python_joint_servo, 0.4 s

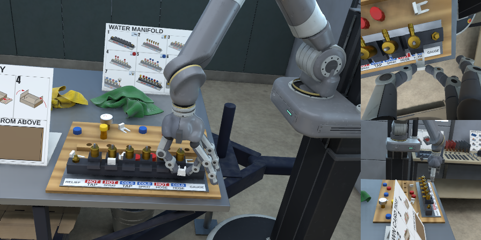R joints -4 36 24 110 -29 49 -137, 511 207 99, -8 2 -100, -94 33 8, 18, tips 0 -21 175, 30 94 176, 0 20 177, -30 94 177. Torso joints 837. Camera 699 988 707, -18 -85 -49, -98 15 10
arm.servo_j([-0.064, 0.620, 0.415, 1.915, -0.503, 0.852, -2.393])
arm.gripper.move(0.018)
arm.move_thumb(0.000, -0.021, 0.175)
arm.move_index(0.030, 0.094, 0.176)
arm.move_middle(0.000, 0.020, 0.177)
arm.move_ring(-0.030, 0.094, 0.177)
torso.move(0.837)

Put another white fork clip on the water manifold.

arm.servo_j([-0.034, 0.632, 0.434, 1.921, -0.527, 0.843, -2.484])
arm.gripper.move(0.004)
arm.move_thumb(0.000, -0.012, 0.172)
arm.move_middle(0.000, 0.007, 0.172)
